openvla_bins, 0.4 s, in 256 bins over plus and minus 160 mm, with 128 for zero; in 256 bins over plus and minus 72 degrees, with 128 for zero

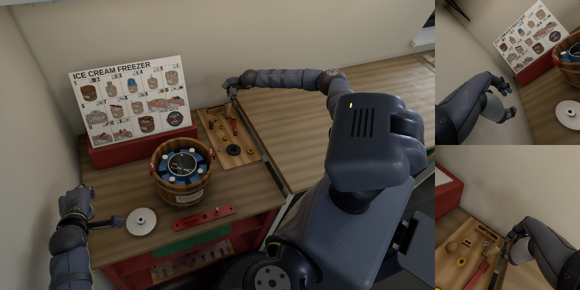R 61 -232 1341, -9 58 81, -38 -77 51, 7, tips 15 31 124, 16 62 125, 6 43 74, -10 40 66, -22 39 59. L -368 173 815, -17 33 93, 29 92 -27, 32, tips 14 -24 124, 24 -70 125, 6 -71 125, -10 -40 66, -21 -39 60. Base. Camera 1063, 6 -62 -78

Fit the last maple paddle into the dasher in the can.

130 129 135 128 130 130 18 128 128 128 128 128 128 128 128 128 128 128 128 128 128 128 128 128 128 128 128 128 85 128 128 128 128 128 128 128 128 128 128 128 128 128 128 128 128 128 128
